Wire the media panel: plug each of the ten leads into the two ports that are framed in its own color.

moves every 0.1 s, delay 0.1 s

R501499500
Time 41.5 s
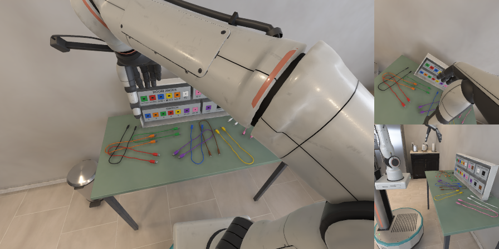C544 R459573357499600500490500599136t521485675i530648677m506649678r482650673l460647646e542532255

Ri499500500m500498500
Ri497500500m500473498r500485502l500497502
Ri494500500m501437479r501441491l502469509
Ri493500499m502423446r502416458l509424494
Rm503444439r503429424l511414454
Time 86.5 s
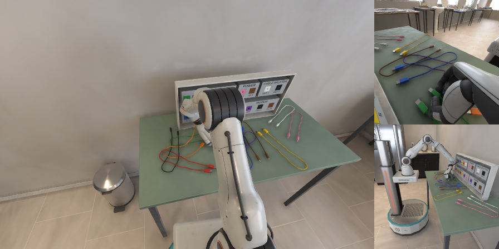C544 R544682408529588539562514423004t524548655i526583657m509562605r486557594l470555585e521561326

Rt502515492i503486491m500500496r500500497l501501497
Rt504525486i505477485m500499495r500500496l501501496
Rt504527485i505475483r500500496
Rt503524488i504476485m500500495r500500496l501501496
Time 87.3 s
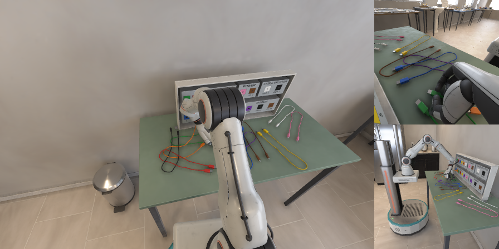C544 R544681408529587539562514423000t523551654i526582657m509561595r486557585l470557577e521561325

R501487500
R500482499t503513494m500501496r500501496l500501497
R500478499
R500476499
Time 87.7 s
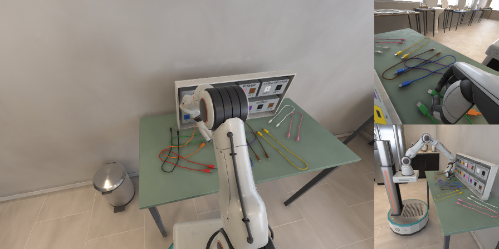C544 R544674408529587539562514423000t524551654i526582657m509562590r486559581l469559573e521558322

R501477499m500502498r500502499l500501499
R501480499t503515493i503483490
R501485500t503513494i503485491r499502499
R500492500
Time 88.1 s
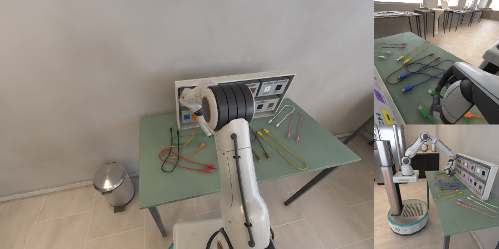C544 R544665408528588539562514423001t524551654i526582657m509564588r486560580l469560573e522554319

hold
hold
hold
R496493497500496499500
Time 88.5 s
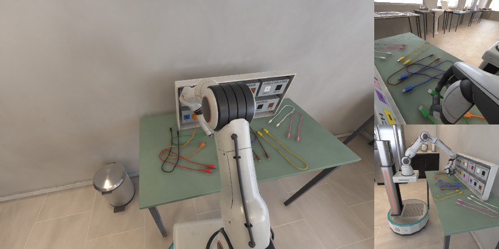C544 R544665408529588539562514423001t524551654i526582656m509564588r485561579l469560572e522554319

R491487495500491499500
R485481493499487499500t503515493i504483490
R482477491498485499500t503518491i504480488
R481475491498484498500t504522489i504477485
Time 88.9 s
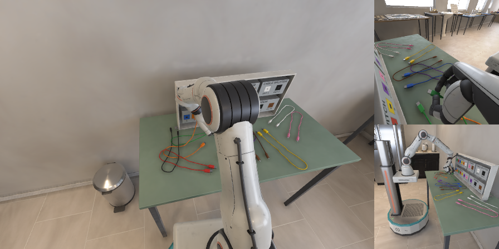C544 R538658406523588542575512435000t524551653i529581657m509564588r485561579l469560572e521548311

R481475491499483498500t504525487i502475482
R480475492499483498500t506528485i504472480
R479474492499482498500t506531482i506470477
R480475492499483498500
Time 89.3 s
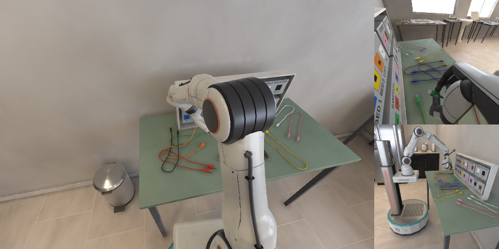C544 R528647403514588546590508457001t524551654i526581657m509564588r485561579l469560572e521541298

R481475491499483498500
R480475491499483498500
R480474492499482498500
R480474492499482498500
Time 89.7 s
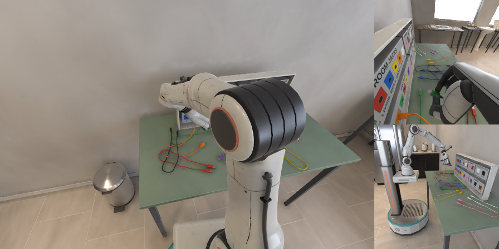C544 R520637400506588547598505479001t524551654i526581657m509564588r485561579l469560572e523537289

R480474492500482498500
R481475492500483498500
R480475493500483498500
R481481500500485499500
